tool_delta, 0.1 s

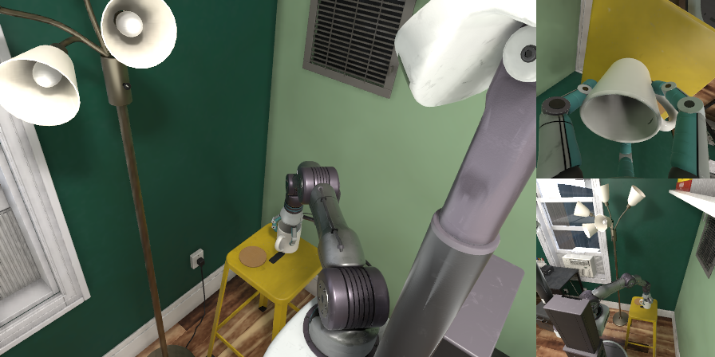R 126 896 928, -2 99 14, -74 8 -67, 72, tips 0 -45 123, 35 20 123, -36 21 123. Camera 1653, 4 59 81, 100 -6 0

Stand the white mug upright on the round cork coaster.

R474541500499499490485t500517498i475486492m526484492
